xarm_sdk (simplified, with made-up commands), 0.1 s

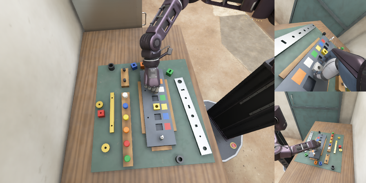R 453 -236 42, 0 1 -100, 34 94 0, 11, tips 13 23 105, 13 57 105, 6 37 53, -9 34 48, -18 34 43. Base. Camera 630 17 599, -16 -43 -89, -91 41 -3
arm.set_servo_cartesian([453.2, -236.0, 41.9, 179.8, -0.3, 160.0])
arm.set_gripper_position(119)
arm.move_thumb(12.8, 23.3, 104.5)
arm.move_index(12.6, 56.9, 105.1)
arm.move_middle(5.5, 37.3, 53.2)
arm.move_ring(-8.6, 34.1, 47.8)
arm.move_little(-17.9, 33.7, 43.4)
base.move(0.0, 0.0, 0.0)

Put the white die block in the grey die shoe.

arm.set_servo_cartesian([453.2, -236.2, 42.5, 179.8, -0.3, 160.0])
arm.set_gripper_position(0)
arm.move_thumb(13.7, 32.2, 102.5)
arm.move_index(13.9, 47.9, 103.1)
arm.move_middle(5.5, 37.4, 53.2)
arm.move_ring(-8.8, 34.2, 47.5)
arm.move_little(-17.5, 33.8, 43.4)
base.move(-0.1, -0.1, 0.0)
